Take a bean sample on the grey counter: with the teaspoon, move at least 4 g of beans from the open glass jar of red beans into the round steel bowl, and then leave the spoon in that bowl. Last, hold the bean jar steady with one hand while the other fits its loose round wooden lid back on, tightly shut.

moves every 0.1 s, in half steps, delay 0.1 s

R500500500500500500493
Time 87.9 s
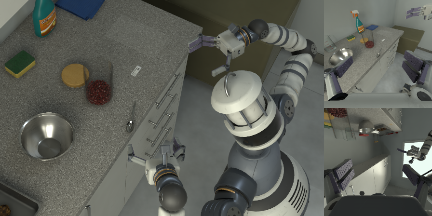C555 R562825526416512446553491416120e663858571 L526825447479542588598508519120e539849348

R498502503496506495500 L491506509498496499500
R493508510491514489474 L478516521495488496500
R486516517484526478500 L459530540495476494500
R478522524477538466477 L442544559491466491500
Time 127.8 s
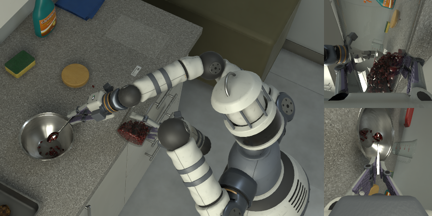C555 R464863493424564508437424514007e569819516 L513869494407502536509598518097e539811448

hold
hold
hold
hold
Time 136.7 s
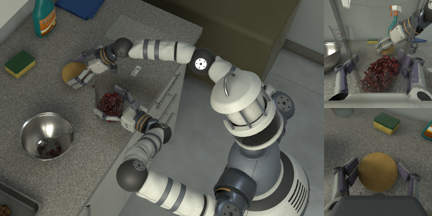C555 R459880553425567502503500600098e568837538 L489872515421512560561500580097e512833426

R527400493500494500500
R530386489498492499500 L500498503
R533376489498492499500 L493500517
R533376489500492500500 L481500536500502500500
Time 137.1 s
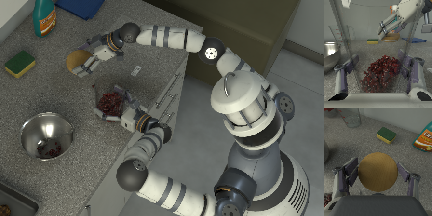C555 R465857551425567499498500600098e574825539 L488872517421512560560500580097e512833427

R531380491500492500500 L471504558
R532388486500492500500e503482485 L462506569501504498500e504510525
R537418470500492500500e520468502 L471514558
R541454453500492500500e548450515 L481520536
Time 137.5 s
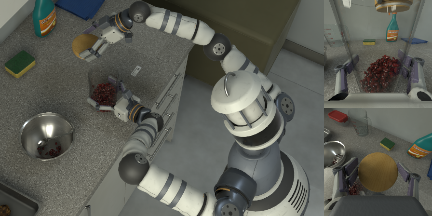C555 R472835548426567495493499600098e578818537 L481874529422512561562500579097e514837434

R546492432500490500500e565442520 L496524516
R548506423500490500500e569434500 L498512506
R544536428498492496500e552448486 L503518500498502499500
R534532446498494499500e537460483
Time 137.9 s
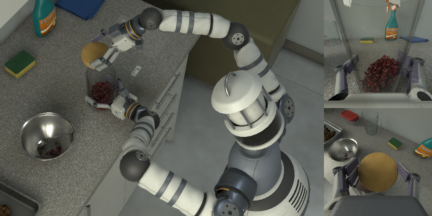C555 R481837533426566491487499599098e591805537 L481878532422512562562500578097e514840437

R519530470e520480490
R509518487
R502510497
hold
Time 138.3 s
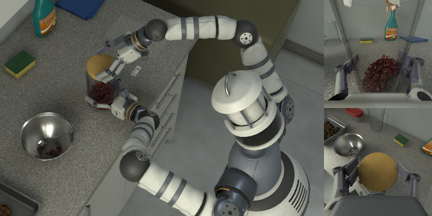C555 R483841529426567490486500599098e594802536 L481878532423512562563500578097e514840437

hold
R500498500
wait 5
R498500499
R498502499
R498508499
R497512500
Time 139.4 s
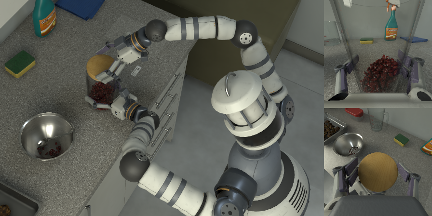C555 R483842529426567490486500599098e593803536 L481878531423512562563500578097e514840437

R497516500
R498516499
R498516499
R500516500
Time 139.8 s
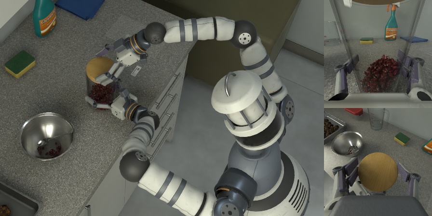C555 R483845529426567490486500599098e593803537 L481878531423512562563500578097e514840437

R500514500
R500510500
R500506500500500497500
hold
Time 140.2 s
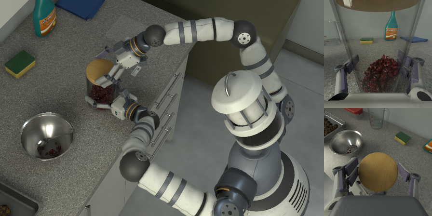C555 R483847529426566490486499599098e592803537 L481878531423512562563500578097e514840437

hold
R500506500500500500516
hold
hold
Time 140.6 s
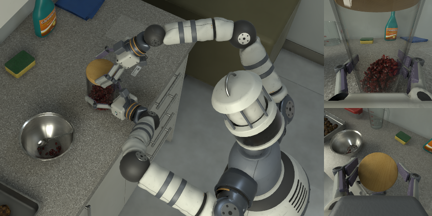C555 R483847529426566489486500599098e592804537 L481878531423512562563500578097e514840437

hold
hold
hold
R500496500
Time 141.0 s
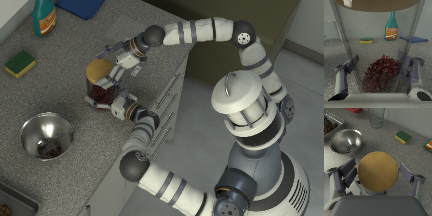C555 R483848529426567489486500599114e592804537 L481878531423512562563500578097e514840437

R500486500
R500474500501500498460
R500466500501500496460
R497466500501500491460
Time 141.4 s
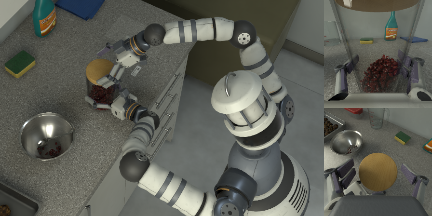C555 R483844529427568490486499599114e592803536 L481878531423512562563500578097e514840437

R494472501502500487500
R495482504503500482460
R495486504501500481460e459528485
R495486504503500482460e453534486
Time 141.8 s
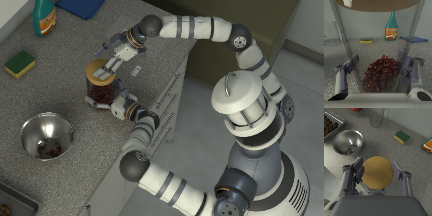C555 R482839529434575491485500599074e586806533 L481878531423512562563500578097e514840437

R495490504503500485460e454532482
R496494502502500487460e463528476
R498508503500502493466
R499518502
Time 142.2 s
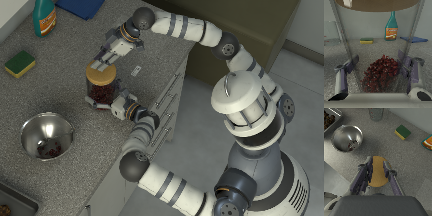C555 R482837530443582491485500599010e578812529 L481878531423512562563500578097e514840437

R499524502500500500500
R500524500
R500524500
R500520500
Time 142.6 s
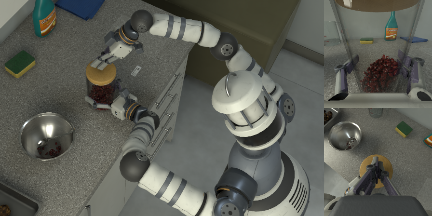C555 R482842530443582491486500599000e580811531 L481878531423512562563500578097e514840437

R500524500
R500528500
hold
R498530499
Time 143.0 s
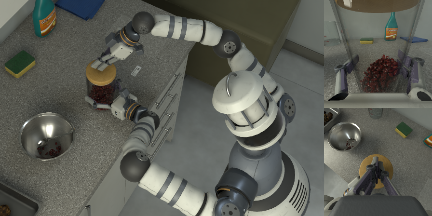C555 R482842530441580491486500599000e581810532 L481878531423512562563500578097e514840437

hold
hold
R498516499
R500500500
R500486500
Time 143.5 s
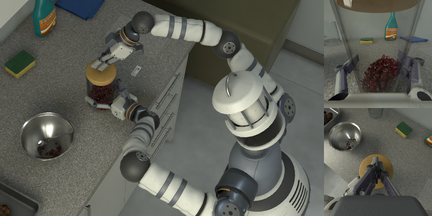C555 R482842530442581491486501599000e580811532 L481878531423512562563500578097e514840437

R501474498 L500504500500500500523
R501474498
hold
hold
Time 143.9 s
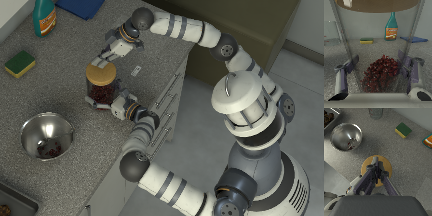C555 R482838530443582491485500599000e579812530 L481878531423512562563500578099e514840437

hold
L500500500
R500502500500500500540 L501502498
R504498501500500500540 L509502491
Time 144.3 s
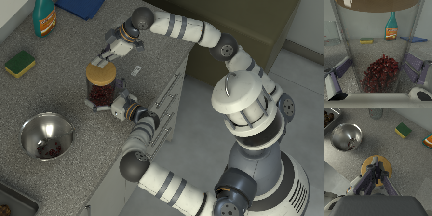C555 R482838530443582492485500599000e579811530 L481878531423512562563500578120e514840437

R513492502500500500540 L519502484
R526482504500500503540 L536498474
R537478507499500504540 L549498463
R543474509498500506540 L553490457
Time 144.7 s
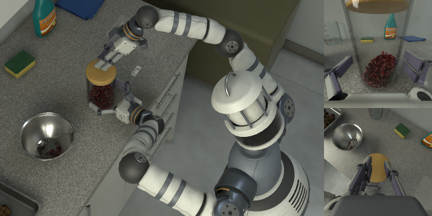C555 R487834531441580492486500599049e586807533 L488877526423512562563500578120e513838434

R544472507498500506540e560464516 L554484455
R544472507498500506540e557466509 L554474455
R543474506499500504537e551472505 L551468460
R534480505499500504500 L538474471
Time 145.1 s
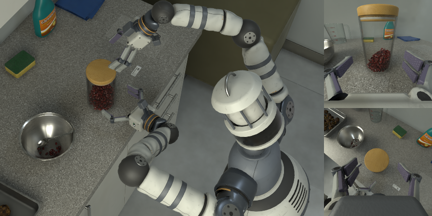C555 R496828532437577491486500599110e598800536 L499872517423512563563500578120e513833429

R522486504 L524482480
R510494503 L511492491
hold
hold
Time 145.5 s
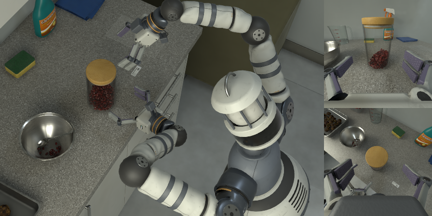C555 R499826533436576491486500599120e601798536 L502870514423512562563500578120e514831429

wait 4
R499504502
hold
hold
hold
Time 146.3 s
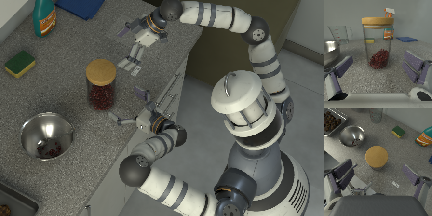C555 R499827533436577491486500599120e601798536 L502870514423512562563500578120e514831429

hold
hold
hold
hold
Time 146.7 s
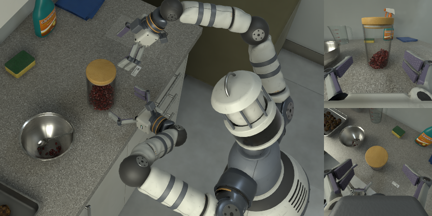C555 R499827533436577491486500599120e601798536 L502870514423512562563500578120e514831429

hold
hold
hold
hold
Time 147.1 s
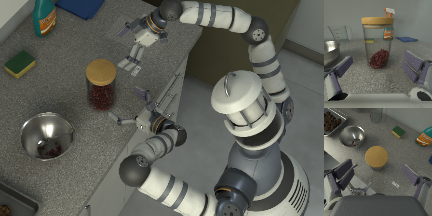C555 R499827533436577491486500599120e601798536 L502870514423512562563500578120e514831429

done
